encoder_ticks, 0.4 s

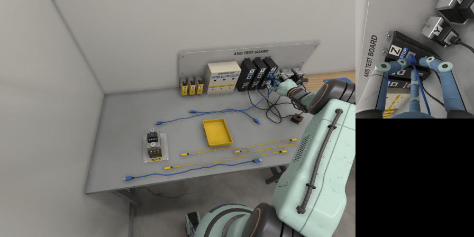R joints 46 63 69 116 51 44, 657 -457 967, 96 -1 -27, -27 1 -96, 24, tips 0 -19 146, 17 10 146, -17 10 146. Torso joints 299. Base. Head -8 54. Camera 43 200 1542, 58 -8 -81, -14 -99 0
2570,2764,2829,3364,2632,2547,24,0,-19,146,17,10,146,-17,10,146,299,0,0,2048,1957,2661

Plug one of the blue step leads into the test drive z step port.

2570,2764,2829,3362,2632,2548,10,0,-11,146,11,7,146,-12,7,146,299,0,0,2048,1956,2661
